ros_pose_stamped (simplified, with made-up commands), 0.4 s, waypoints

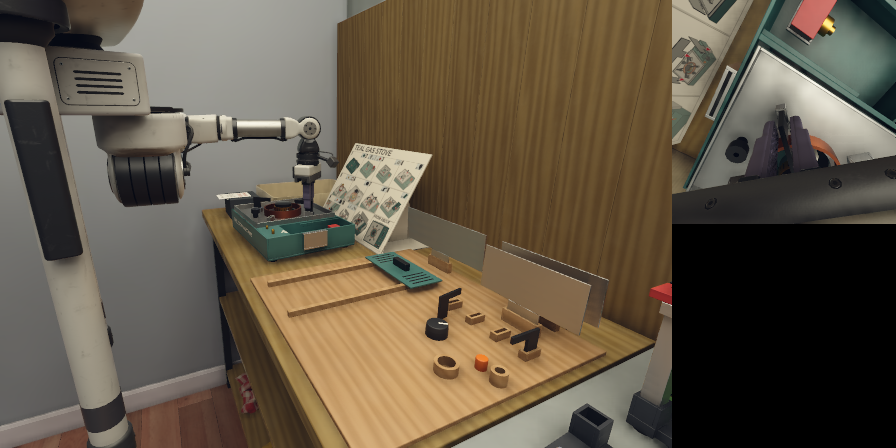R 702 241 954, -1 0 -100, -78 -63 0, 15. Base. Camera 139 -685 1217, 56 78 -29, 81 -58 1
pose: {position: {x: 0.7025, y: 0.2407, z: 0.9542}, orientation: {x: 0.902, y: -0.431, z: -0.003, w: 0.000}}
gripper: {position: 0.0148}
base: {forward: 0.0000, left: 0.0000, turn_left: 0.000}

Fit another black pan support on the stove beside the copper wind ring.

pose: {position: {x: 0.7019, y: 0.2135, z: 1.0057}, orientation: {x: 0.908, y: -0.418, z: -0.003, w: 0.000}}
gripper: {position: 0.0188}
base: {forward: -0.0001, left: 0.0002, turn_left: 0.000}
